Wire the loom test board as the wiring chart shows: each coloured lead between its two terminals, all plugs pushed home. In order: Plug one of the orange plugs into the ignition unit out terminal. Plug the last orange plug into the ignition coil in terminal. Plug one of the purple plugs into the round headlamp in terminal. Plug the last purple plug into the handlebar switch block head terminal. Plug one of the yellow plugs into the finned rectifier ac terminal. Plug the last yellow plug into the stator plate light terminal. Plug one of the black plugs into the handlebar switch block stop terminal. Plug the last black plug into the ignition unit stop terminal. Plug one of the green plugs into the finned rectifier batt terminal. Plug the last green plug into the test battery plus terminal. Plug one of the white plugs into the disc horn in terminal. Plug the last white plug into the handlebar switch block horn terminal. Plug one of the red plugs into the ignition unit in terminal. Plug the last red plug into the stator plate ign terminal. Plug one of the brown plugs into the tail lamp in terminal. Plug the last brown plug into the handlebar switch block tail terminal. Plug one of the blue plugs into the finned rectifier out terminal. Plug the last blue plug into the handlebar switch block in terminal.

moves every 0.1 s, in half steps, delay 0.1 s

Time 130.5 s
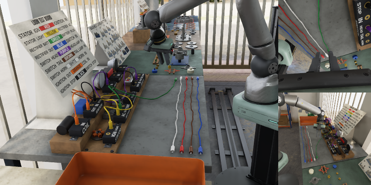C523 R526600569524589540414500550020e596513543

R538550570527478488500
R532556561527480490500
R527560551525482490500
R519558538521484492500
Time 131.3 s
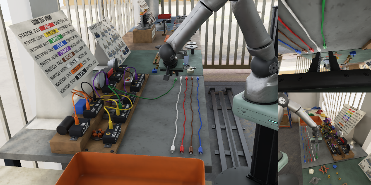C523 R537622589520568571404500527020e587518538

hold
hold
hold
R504508516
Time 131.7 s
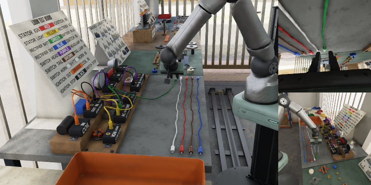C523 R537624589519567571404500526020e587518538

R507518533
R509522537
R509524531500502500500
R506520523
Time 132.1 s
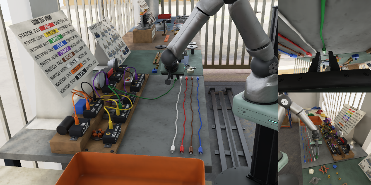C523 R539628596520567571404500527020e584520539

R504516516
R503508508
hold
hold
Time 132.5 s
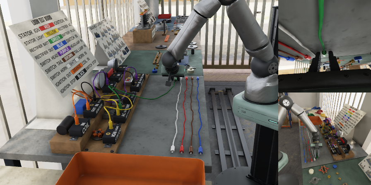C523 R539630599520567571404500527020e582521539

R500500500500500500480
hold
hold
hold
hold
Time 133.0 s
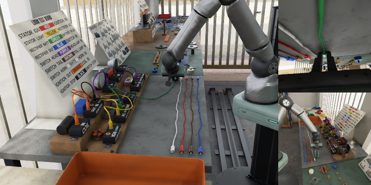C523 R539630599520567571404500527011e582521539

hold
R499480494492502501500
R497456490484506504500
R493440485475510508500
R490434481469512509500
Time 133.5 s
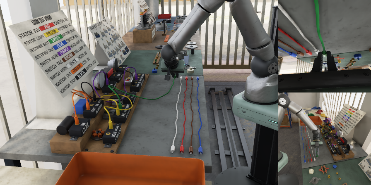C523 R538622597520576562405500531011e590516544

R488432479467514511500
R486434477467516513500
R482440474469518513500
R480444474471518513500
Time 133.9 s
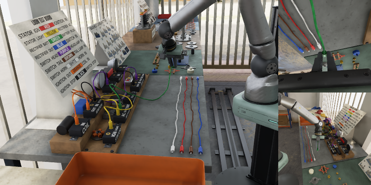C523 R535608591518590539409500542011e602511550

R476452474470518515500
R475456472470520515500
R471460471472522516500
R469466469474522518500
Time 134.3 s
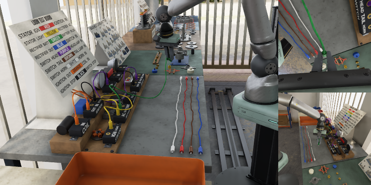C523 R529597585511598516417500556011e605510552

R467470467474522518500
R465474467476522520500
R461478462478524520500
R458480458478524520500
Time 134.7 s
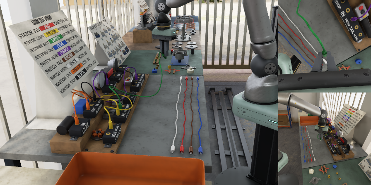C523 R521591577497600498428500569011e607509553

R454484454480524520500
R452488451482524522500
R449490445484526523500
R445494441484528523500
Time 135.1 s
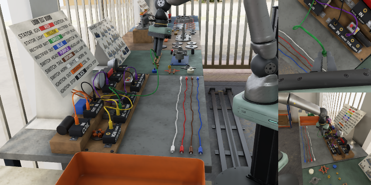C523 R511588566480597486443500582011e607509552

R442498436486526523500
R436502432488526523500
R432510427490528523500
R433518425490530525500
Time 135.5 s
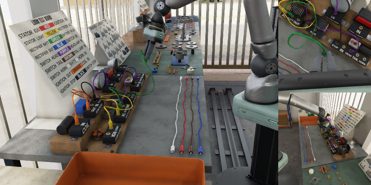C523 R496589551460590483461500592011e606509549

R436528430492530525500
R440540434494530524500
R451554445496528522500
R462566458496524520500
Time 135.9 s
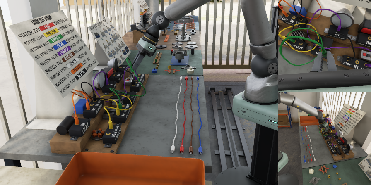C523 R483598537442581490483500599011e599512543

R474566474499520516500
R485562485499516512500
R495550491499510508500
R498538498502506504500
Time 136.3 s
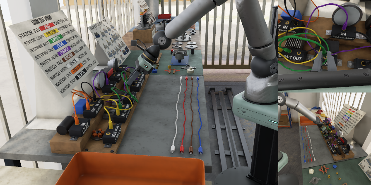C523 R479611533434575497495500600011e593515537

R500520500502504502500
hold
hold
hold
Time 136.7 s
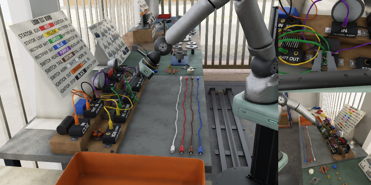C523 R479613533433574498497500600011e592516535

hold
hold
hold
R500510500500500502500
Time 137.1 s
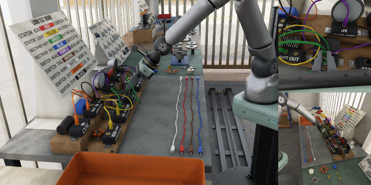C523 R479613533433574498497500600011e592516535

R502518500500500504500
R502518500
R500512500
R500514500
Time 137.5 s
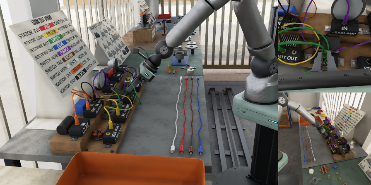C523 R480617533432573498497500600011e590517536

R500514500
R500514500
R500518500
R500522500
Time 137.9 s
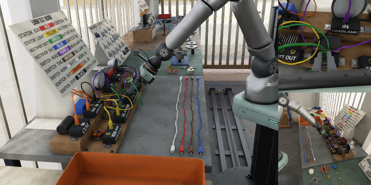C523 R479619533431572498497500600011e589517537

R500526500
hold
hold
hold
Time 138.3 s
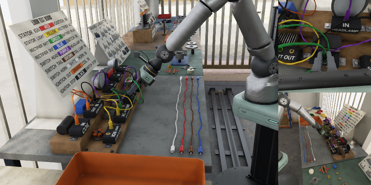C523 R479620533430572498497500600011e588518538

hold
hold
R502508500
R502500500
R502498500
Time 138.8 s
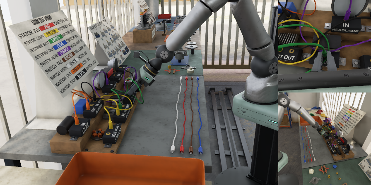C523 R479620533431573498497500600011e588518537

hold
hold
R502498500498500500510
R502498500498500500509
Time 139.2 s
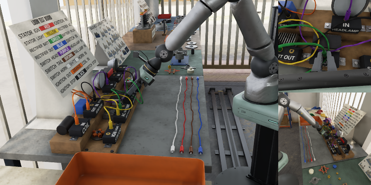C523 R479620533432573498497500600021e588518538

hold
hold
hold
hold
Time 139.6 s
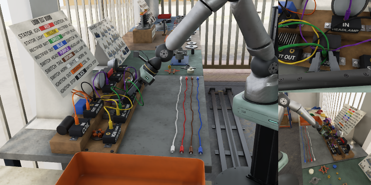C523 R480620533432573498497501600020e588518538

hold
R508476501500502496500
R518450500501504490500
R526430496501508484500
R526422500500514480500
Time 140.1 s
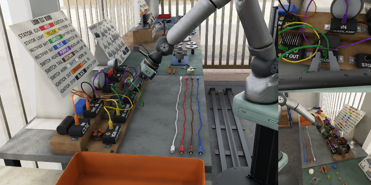C523 R483610533437578500500500600020e596515532

R526422500498520476500e538492475
R524432502498526474500
R520442500498528474500
R517454494496528476500
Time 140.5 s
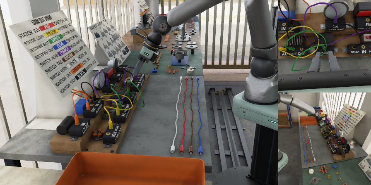C523 R489595533453588508518501598020e602514527

R517466486494528475500
R519476474494528475500
R519484466492528477500
R522490460490528477500
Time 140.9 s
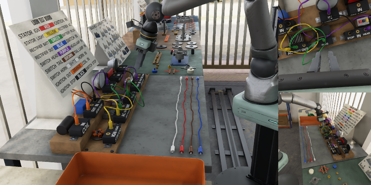C523 R493589527472595511539500592020e598517522

R522494454490528477500
R523498450490528479500
R523502446488528479500
R523504444486528481500
